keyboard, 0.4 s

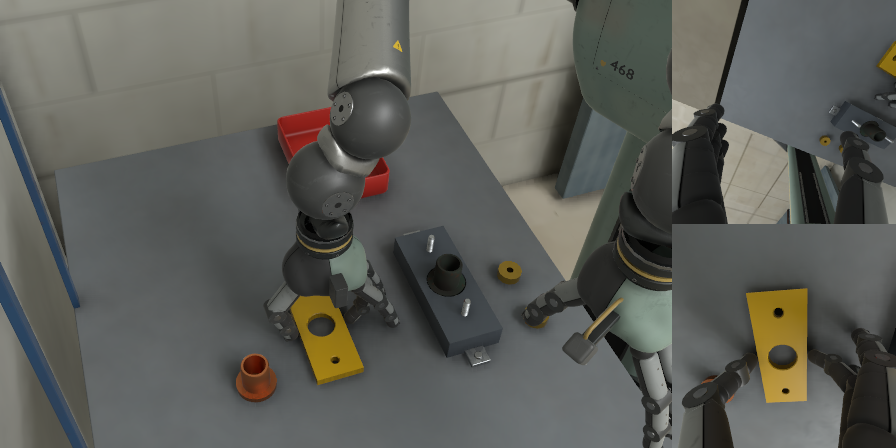R -2 768 541, -1 100 -1, 94 1 33, 58, tips 0 -40 145, 23 81 144, 0 35 146, -23 81 144. L 248 602 379, 0 100 0, -65 0 76, 126, tips 0 76 145, 23 -74 147, 0 -74 147, -23 -74 147. Base. Camera 785, 1 74 67, 100 -2 0

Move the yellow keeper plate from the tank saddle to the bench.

R> r10 z14 thumb 0 1 0 index 0 12 -8 middle 0 4 0 ring 0 12 -9
